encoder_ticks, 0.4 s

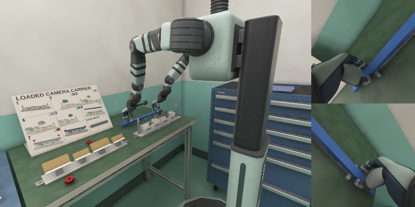R joints 89 21 38 82 21 28 -29, 566 -172 23, 0 1 -100, 100 -1 0, 20, tips 13 22 104, 20 54 105, 5 54 105, -8 34 51. L joints 96 -11 10 77 15 18 8, 570 90 25, -2 1 -100, -100 2 2, 20, tips 13 -22 104, 20 -54 106, 5 -54 105, -8 -34 50. Torso joints 817. Base. Camera -207 680 391, 65 -72 -25, -75 -67 -4
3060,2291,2482,2984,2282,2364,1717,20,13,22,104,20,54,105,5,54,105,-8,34,51,3140,1924,2167,2929,2220,2248,2136,20,13,-22,104,20,-54,106,5,-54,105,-8,-34,50,817,0,0,2048

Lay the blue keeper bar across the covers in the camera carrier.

3126,2331,2506,3089,2340,2394,1736,5,14,31,102,19,50,104,5,50,104,-8,35,48,3233,1930,2187,3054,2230,2279,2157,5,13,-31,102,19,-48,104,5,-51,104,-8,-34,49,817,0,0,2048
